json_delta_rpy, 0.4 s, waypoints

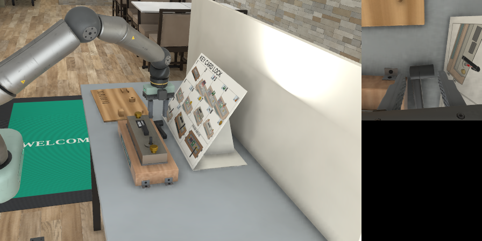R 622 221 50, 0 0 -100, 99 12 0, 47. Base. Camera 284 -1063 656, 29 86 -43, 95 -29 6

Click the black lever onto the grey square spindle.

{"arm": {"position": {"x": -0.1, "y": -0.2, "z": -30.8}, "rotation": {"roll": -0.2, "pitch": -0.5, "yaw": 0.0}}, "base": {"forward": -0.1, "left": 0.0, "turn_left": 0.0}}
